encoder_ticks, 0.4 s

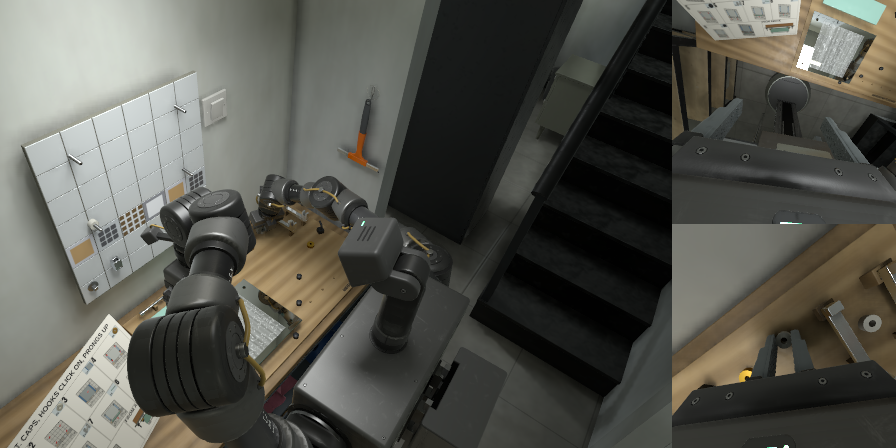R joints 80 27 -128 35 -43 13 -40, 705 -481 36, 28 -14 -95, -44 -90 1, 21. L joints 168 15 -127 112 -48 65 -172, 364 134 564, 0 0 -100, 0 -100 0, 110. Torso joints 798. Base. Camera -54 507 1315, 31 -64 -70, -84 -53 12
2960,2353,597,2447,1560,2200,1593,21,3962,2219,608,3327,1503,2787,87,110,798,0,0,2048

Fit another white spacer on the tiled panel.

3109,2486,652,2784,1486,2032,1634,11,3962,2219,607,3326,1503,2787,86,110,798,0,0,2048
